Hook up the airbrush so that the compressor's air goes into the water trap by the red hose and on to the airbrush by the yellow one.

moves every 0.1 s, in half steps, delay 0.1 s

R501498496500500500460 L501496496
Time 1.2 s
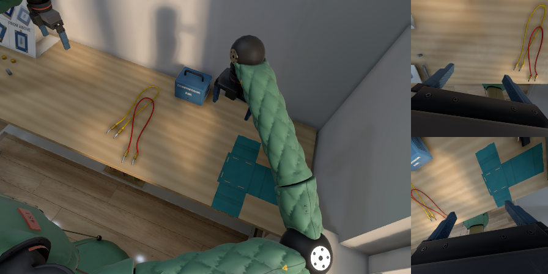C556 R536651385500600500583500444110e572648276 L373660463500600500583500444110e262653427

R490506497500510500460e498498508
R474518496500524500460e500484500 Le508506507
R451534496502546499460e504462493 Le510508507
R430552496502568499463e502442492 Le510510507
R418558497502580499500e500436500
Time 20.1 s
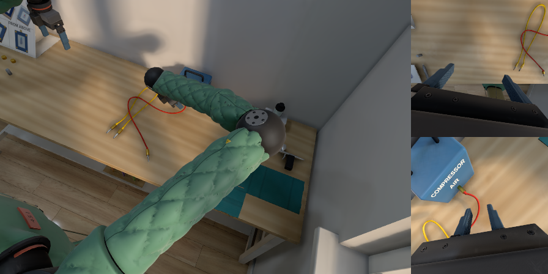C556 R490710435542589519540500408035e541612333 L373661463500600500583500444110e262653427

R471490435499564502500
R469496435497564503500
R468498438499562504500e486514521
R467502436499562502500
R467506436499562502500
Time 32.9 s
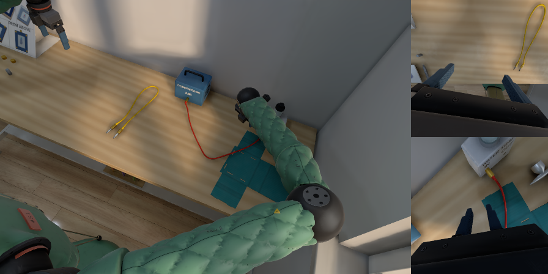C556 R561714421524596515549501413030e566619293 L373661463500600500583500444110e262653427

R370480482490576520500
R367482484493578517500
R369486484496576513500
R370488487499574510500e470492560
R370492489500576508500
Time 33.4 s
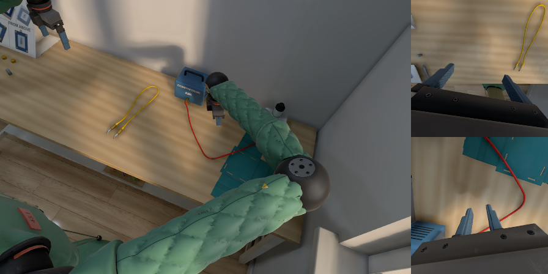C556 R529710418516599498488500401030e559613306 L373660463500600500583500444110e262653427

R374496490501576504500
R374500488498574499500
R379502487497572497500e453494576
R379504487495572494500
R379506485492574493500
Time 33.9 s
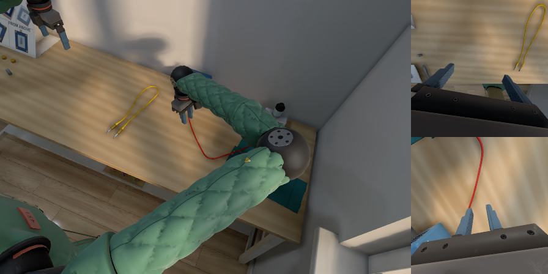C556 R493711416513598485423500436030e549609322 L373661463500600500583500444110e262653427

R377510485490572493500
R377508487489572495500e439510578
R379506487488572497500e442510570
R379506487488572499500e446516563
R377508487489572501500e450522558
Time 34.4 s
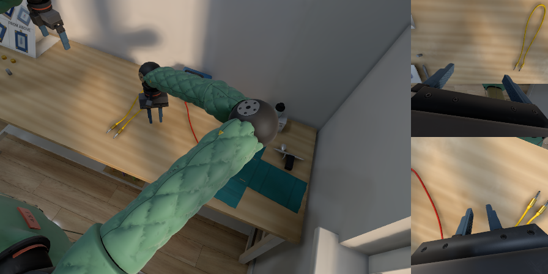C556 R459714413501595469400500498030e535610340 L373661463500600500583500444110e262653427

R376506489489572501500
R378506491489570503500
R392506491491562503500
R419504493493548504500
R449500495497530503500
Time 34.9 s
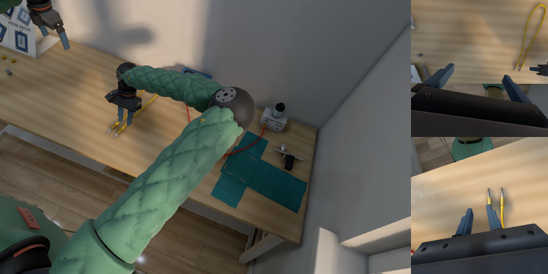C556 R433716412482592466412501548030e526613349 L373661463500600500583500444110e262653427

R474500496499516504500
R488498497499508502500
hold
hold
hold
hold
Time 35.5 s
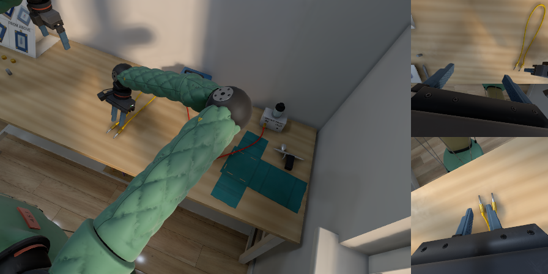C556 R429716412479592466416500554030e525614350 L373661463500600500583500444110e262653427

hold
R500516500
R502536501502498499500
R501552502505498497500
R501556502
R500550500502500499500
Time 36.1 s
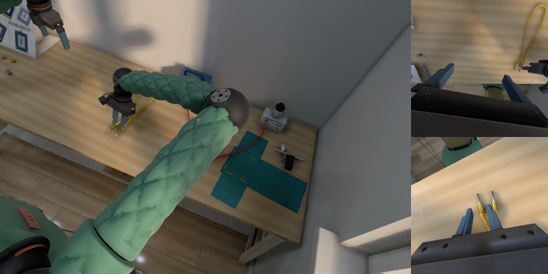C556 R429727413480593468416500554030e524619352 L373661463500600500583500444110e262653427

R501536498
R501520496
R501510496
hold
hold
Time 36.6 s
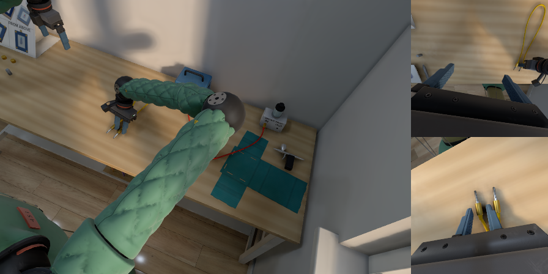C556 R430733413480593468416500554030e523623353 L373660463500600500583500444110e262653427

hold
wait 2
R501496498500500500470
hold
hold
R499498498
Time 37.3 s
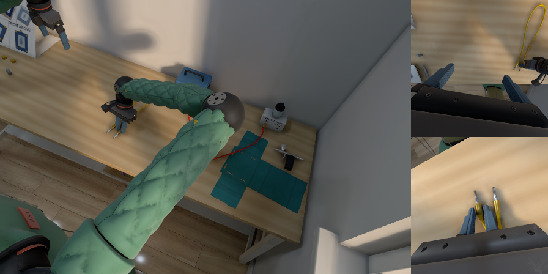C556 R430733413480593468416500554013e523622353 L373661463500600500583500444110e262653427

hold
hold
R502486499
R506464500e496486501
R517436492502494501500
R535412475500486500500
